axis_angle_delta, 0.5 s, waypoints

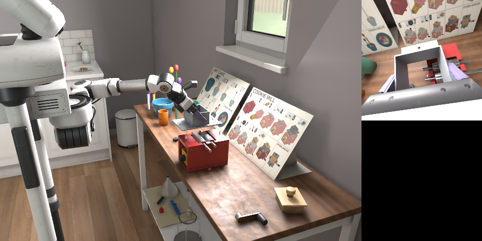R 775 179 200, 67 -1 -74, -2 -100 0, 98. Base. Camera 221 -988 716, 34 86 -39, 93 -38 -1

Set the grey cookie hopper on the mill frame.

position: -0.3 -1.9 -0.1; rotation: -0.67 0.50 -0.55 0.2; gripper: 8.8
base: 0.0 0.0 0.0
